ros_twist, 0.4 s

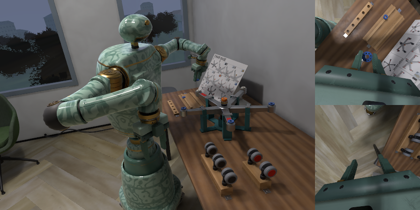R 371 -442 300, 0 0 -100, 42 91 0, 63. L 266 422 252, -30 16 -94, 45 89 1, 28. Base. Camera 684 -954 737, -44 80 -41, 90 42 -13

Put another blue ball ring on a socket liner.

right_twist: {linear: {x: 0.000, y: 0.000, z: 0.000}, angular: {x: 0.00, y: 0.00, z: 0.00}}
right_gripper: {position: 0.063}
left_twist: {linear: {x: 0.063, y: -0.065, z: -0.074}, angular: {x: 0.01, y: 0.01, z: 0.06}}
left_gripper: {position: 0.001}
cmd_vel: {linear: {x: 0.000, y: 0.000}, angular: {z: 0.000}}
